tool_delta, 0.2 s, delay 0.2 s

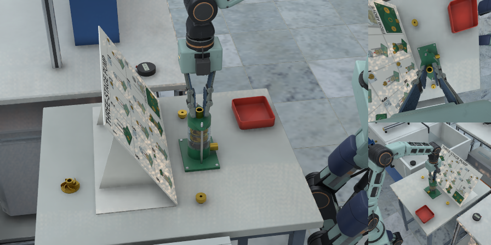R 33 905 1202, 0 100 0, 99 0 15, 19. Base. Camera 1059, 0 62 78, 100 0 0

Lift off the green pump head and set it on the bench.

R497503463500500500489
